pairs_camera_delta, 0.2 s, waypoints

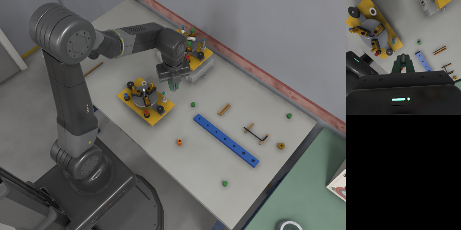R 4 -108 1084, 2 50 87, 96 -25 12, 11. Base. Camera 1068, -1 -49 -87

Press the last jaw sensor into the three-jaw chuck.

position x=-90 y=-60 z=+40 rotation rx=+0.0 ry=-0.5 rz=-0.3 grip=-11 | base forward=+0 left=+0 turn_left=+0.0
